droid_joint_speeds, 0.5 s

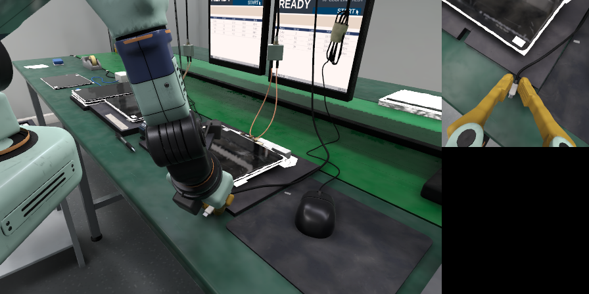R joints 96 48 117 73 37 -139, 159 -284 780, 57 -10 -81, -38 -91 -16, 11. Torso joints 667. Camera -237 -334 1090, 89 8 -45, 10 -100 1

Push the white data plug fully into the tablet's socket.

[0.00, -0.15, 0.06, -0.11, 0.03, 0.14, 0.94, 0.000]
